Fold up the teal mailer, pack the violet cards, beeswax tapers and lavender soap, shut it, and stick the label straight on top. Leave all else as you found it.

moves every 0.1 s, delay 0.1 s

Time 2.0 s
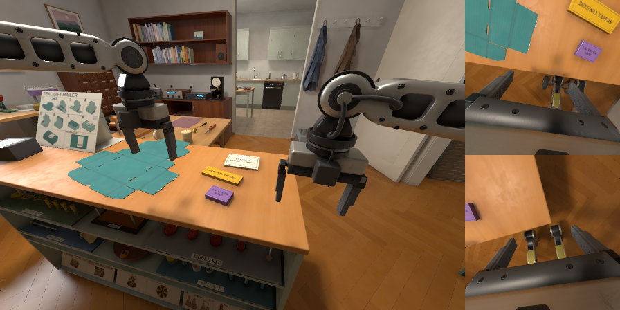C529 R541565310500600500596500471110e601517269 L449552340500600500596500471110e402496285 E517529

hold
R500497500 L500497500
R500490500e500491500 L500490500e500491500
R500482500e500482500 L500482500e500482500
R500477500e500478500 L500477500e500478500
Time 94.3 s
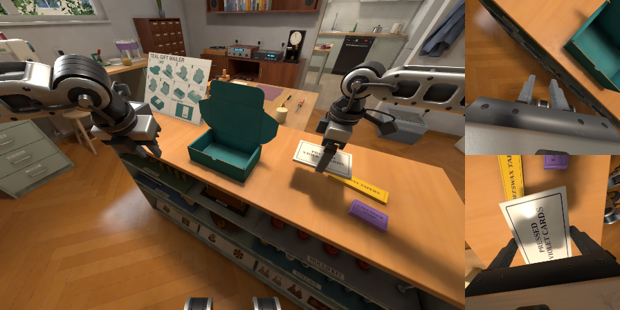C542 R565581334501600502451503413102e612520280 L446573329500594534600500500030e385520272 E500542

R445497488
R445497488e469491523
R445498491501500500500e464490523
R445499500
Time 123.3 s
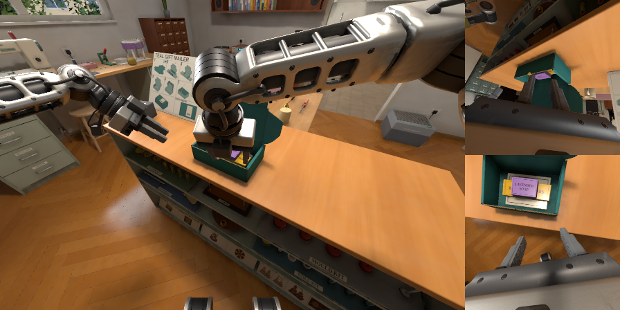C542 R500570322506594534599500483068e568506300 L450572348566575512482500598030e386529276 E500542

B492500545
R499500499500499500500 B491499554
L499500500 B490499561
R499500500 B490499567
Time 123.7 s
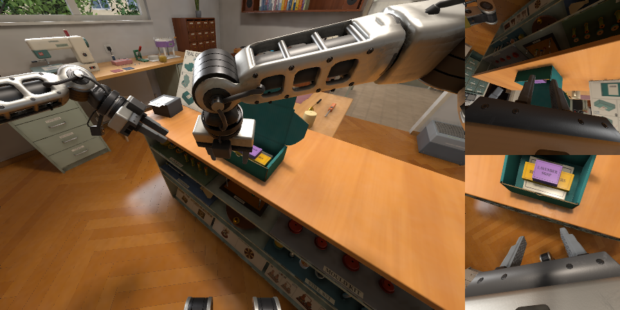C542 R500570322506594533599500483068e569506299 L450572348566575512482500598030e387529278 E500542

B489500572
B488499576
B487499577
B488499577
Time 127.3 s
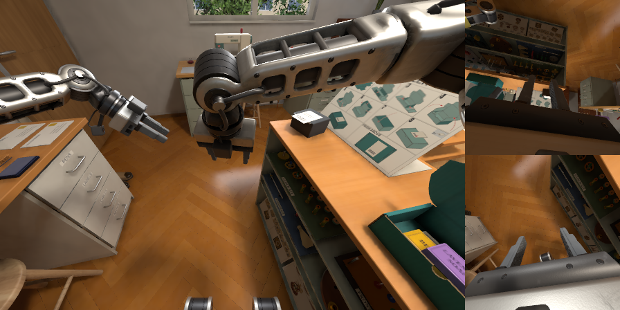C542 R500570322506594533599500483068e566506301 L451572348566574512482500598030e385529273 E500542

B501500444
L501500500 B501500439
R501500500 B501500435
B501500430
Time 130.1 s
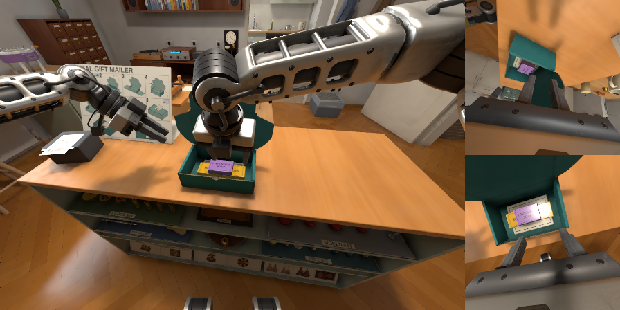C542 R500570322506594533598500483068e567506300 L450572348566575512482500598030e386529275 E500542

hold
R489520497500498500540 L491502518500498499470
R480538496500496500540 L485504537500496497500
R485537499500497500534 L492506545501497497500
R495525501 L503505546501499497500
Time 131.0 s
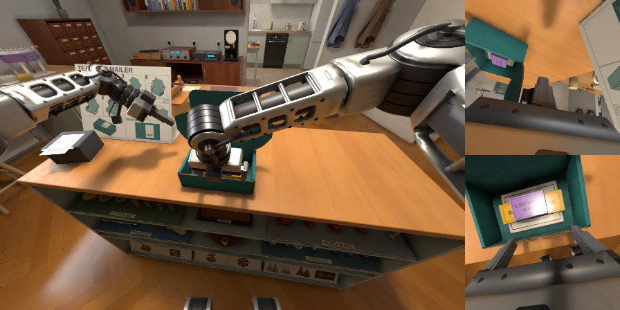C542 R494589322505594534599500487110e560516304 L449574372569571515479500598000e403533292 E500542

R500509499
hold
hold
hold
hold
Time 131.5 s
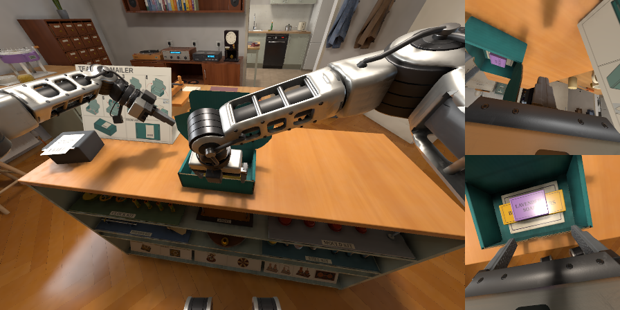C542 R494589323505594535599500487110e560516304 L449574373569571515478500598000e403533293 E500542

hold
L499501502
hold
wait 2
L521503496502500491500
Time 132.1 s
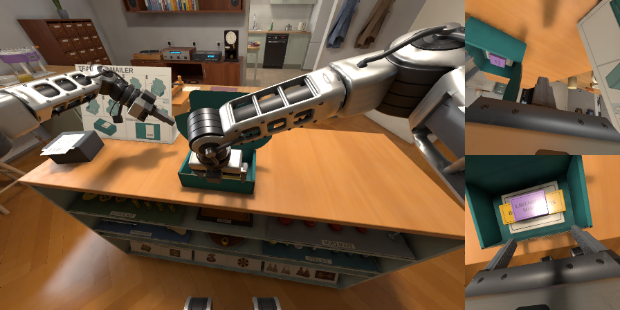C542 R494589323505594535599500487110e560516304 L448574373569571515478500598000e403533293 E500542

L538505490503500483500
L526505480502500487500
L507503472e473501476
R500509499 L500501467
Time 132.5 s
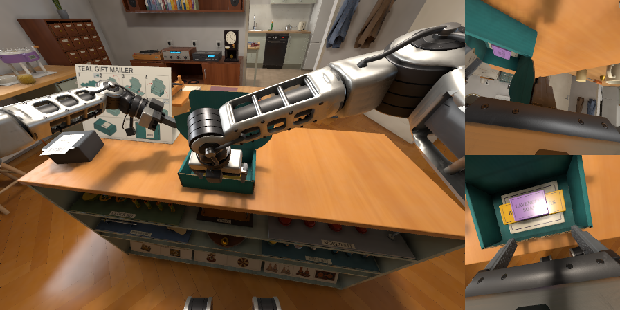C542 R494589322505594535599500487110e560516304 L459576366579558518478500598000e398539289 E500542

L503501467500500499500
L514501472
L524501480
L532500491
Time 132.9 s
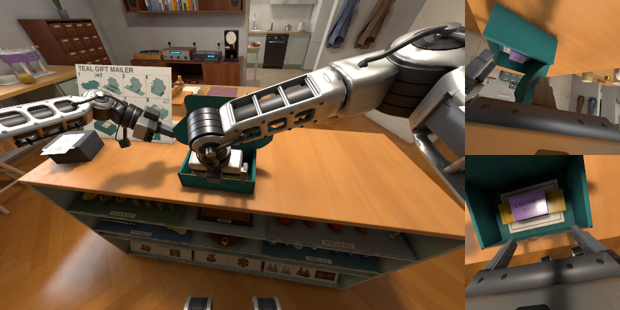C542 R494589322505594535599500487110e560516304 L462576353580557519477500597000e388537279 E500542

L534500503
L530500516
L523500524
L514500517
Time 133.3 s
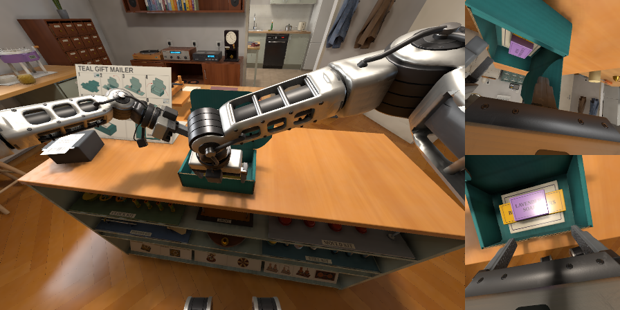C542 R494589322505594535599500487110e560516304 L475576356580558518478500598000e393537284 E500542

L505500504
L498500485
L493499468e478492479
L485498458500500501500
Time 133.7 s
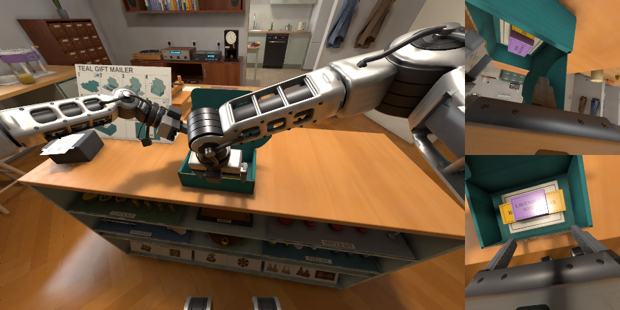C542 R494589322505594535599500487110e560516304 L476576353580557518478500598000e394537285 E500542

L478497456499500503500
L469498458497500512500
L465499465495501519500
L475500479496501515500
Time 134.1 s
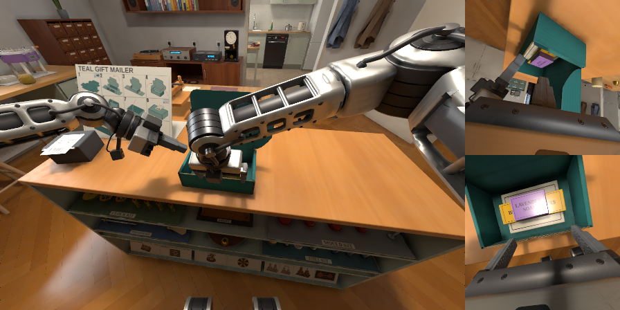C542 R494589323505594535599500487110e560516304 L466574334572567517478499597000e382532270 E500542

L488501492498500507500
hold
hold
hold
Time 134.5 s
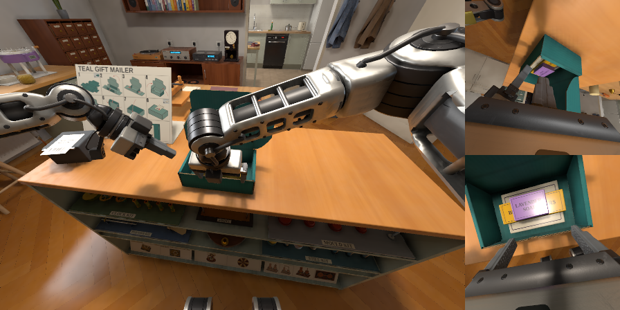C542 R494589322505594535599500487110e560516304 L461574330565574515478500598000e380529266 E500542

hold
R506493500497508503460 L500501501499500500540
R512478501496517506460 L500501501499500500540
R514475501495529511460 L500500500500500500540
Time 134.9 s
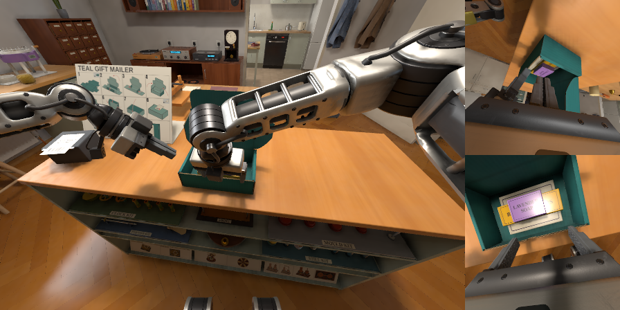C542 R496586322505595532598502478083e561516304 L461574330565574514478500598018e380529265 E500542

R512484499493538514460 L500499499501500500540
R510492500492542514460e518502498 L500500500500500500540
R509494500492542514470e517501497 L501501500501503502538
R508495499493542515500e519502496 L507503496507515508500
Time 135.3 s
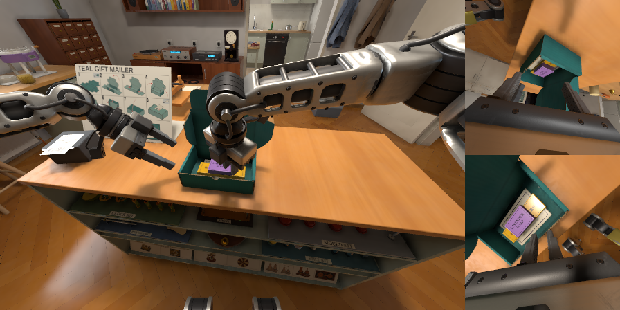C542 R501580322501598520568514428005e570515303 L461574330565574514479500598097e380529265 E500542

R507495500493543515500 L514504493514528515500
R508495500492543515500 L517505492517534519500
R509495501492542515500 L516505492518535519500e519488525
R512495502493542516500 L516505493518535519500e520484523
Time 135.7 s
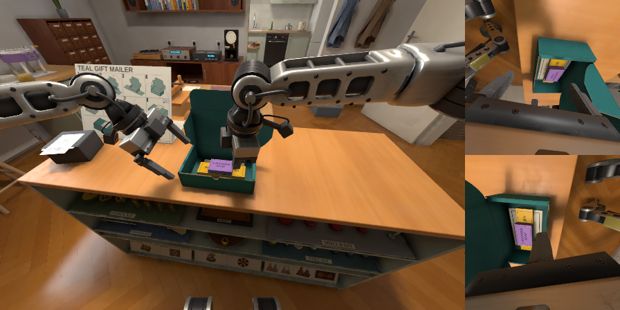C542 R504577322488599512506513401000e579516301 L467576327551586507523479595110e385527273 E500542

R517494505494539518500 L515505493517535519500
R533494511499527521500 L516504494517535519500
R549493517505514523500 L516503495517535519500
R558493519509506524500 L517503495517534519500
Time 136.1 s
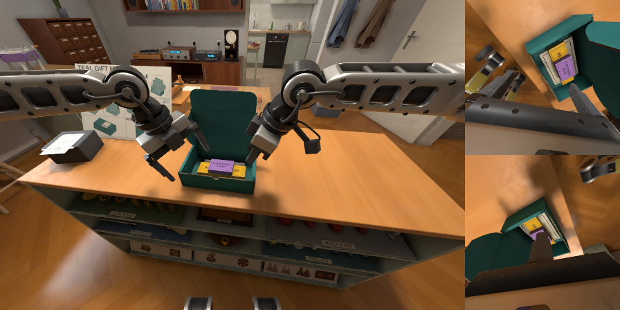C542 R516574326466592518457501410000e598520293 L474578324528596510575472560110e394521283 E500542

R557494523511502522500e554523441 L516503496517534519500
R544497537509500517500 L516504497517535519500e527486516
R530501553506500511500 L516508498516533517500e527487514
R517505563504500507500 L512518501512524512500
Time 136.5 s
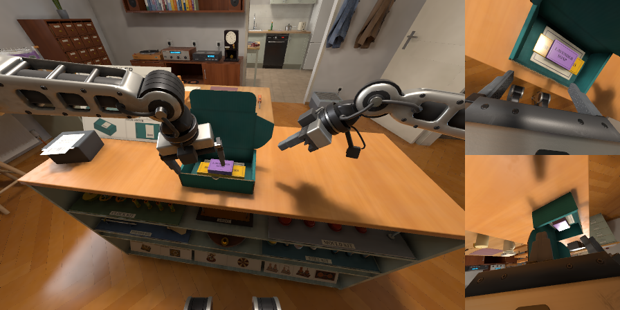C542 R537572340441575531454500411000e620530272 L481579323508596526599490506110e406515291 E500542

R508506562502500504500 L507527503507514507500
R503504538 L503526503503506503500
R500501512501500500500 L501518501
L500509499
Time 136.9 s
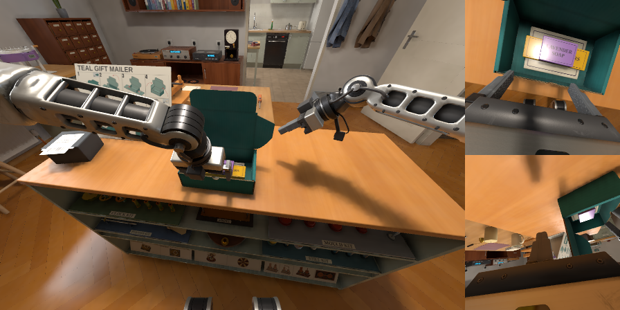C542 R541574360437571532454499411000e613535281 L484589324505594534599500487110e413517296 E500542

L500510498
hold
R500501501
hold
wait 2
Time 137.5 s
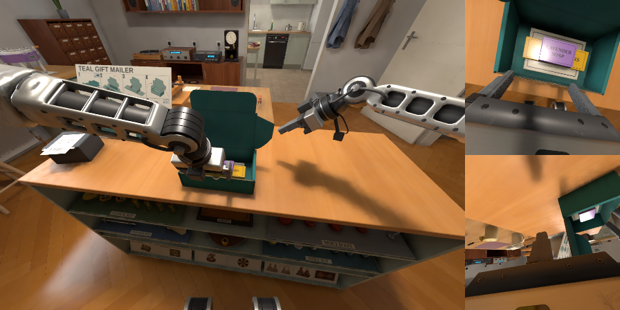C542 R541574361437571533454500411000e613535281 L484589324505593536599500487110e413517296 E500542

hold
hold
R500501502
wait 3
R479503502504500508500
R461505501507500515500
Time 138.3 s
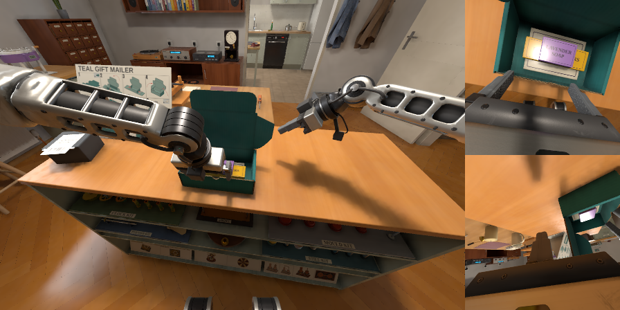C542 R541574361437571533454500411000e613535282 L484589324505593536599500487110e413517296 E500542

R469505488506500511500
R485502474503500505500
R491501468
R488502470
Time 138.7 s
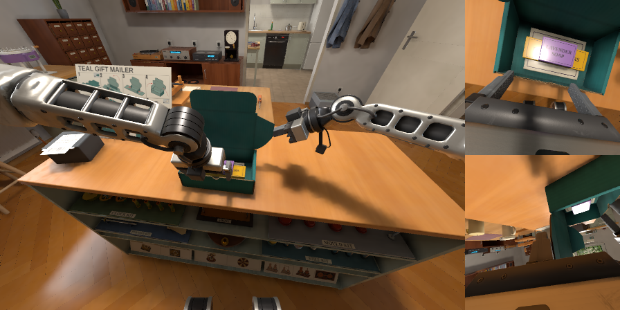C542 R529576355428557538454500411000e615539279 L484589324505593536599500487110e413517296 E500542

R479501478
R471500486e492490511
R466500499e484492520
R467500511
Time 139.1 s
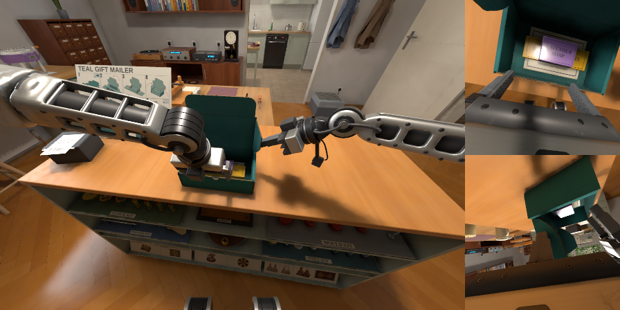C542 R521576345428557539453500412000e616536279 L484589324505593535599500487110e412517296 E500542

R475501523
R484500529
R492500520
R497500505 L500509499
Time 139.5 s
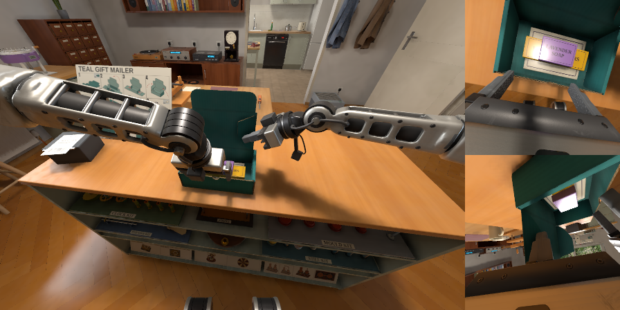C542 R510576353427557538454500411000e606537288 L484589324505593535599500487110e413517296 E500542

R498500484
R498499466
R502498456500500499500
R508497452498500497500
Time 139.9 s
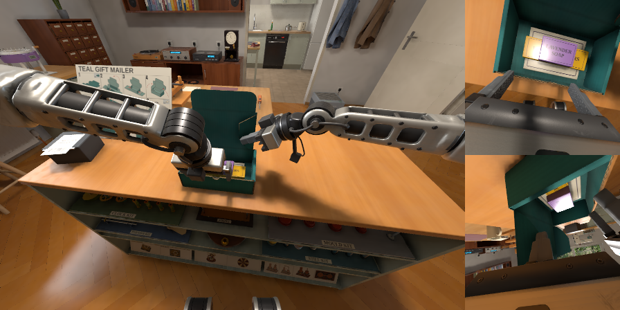C542 R509576347427557538454500411000e609535286 L484589324505593535599500487110e413517296 E500542

R518498452494500490500e518484479
R525500456490500483500
R518501473492500486500
R508501489496499493500
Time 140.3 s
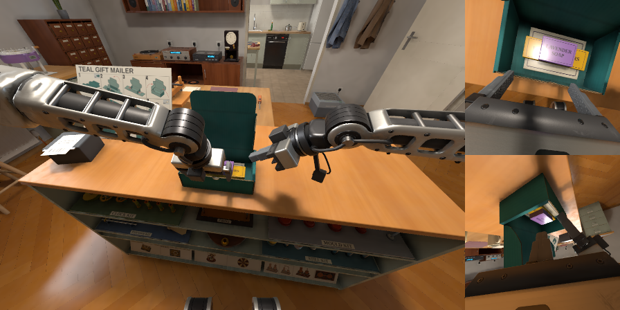C542 R516575326436569534453500412000e616530278 L484590324505593535599500487110e413518296 E500542

hold
R501501501
hold
hold
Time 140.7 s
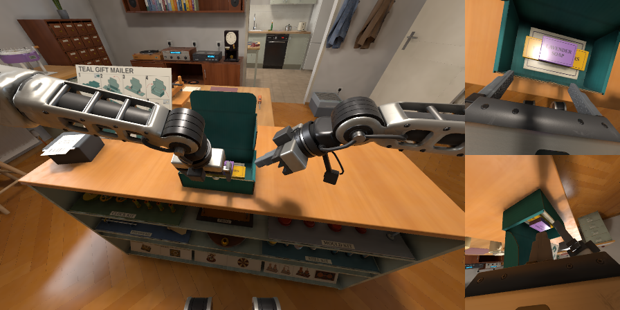C542 R518575323441574531454500411000e617528277 L484590324505593535599500487110e413518296 E500542

L514491498495500501475
L528472498492500501500
L528453507493500501500
R499502496501499502500 L519444515
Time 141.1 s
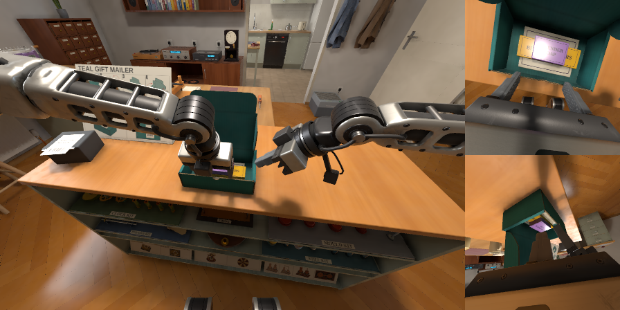C542 R518575323441574531454500411000e616528277 L490584323504595530599500487085e418514298 E500542

R493519482504492510500 L511441523498500500500
R488535468507485518500 L506440528
R482538472507486518500 L505440530
R478534487505490513500 L504442531
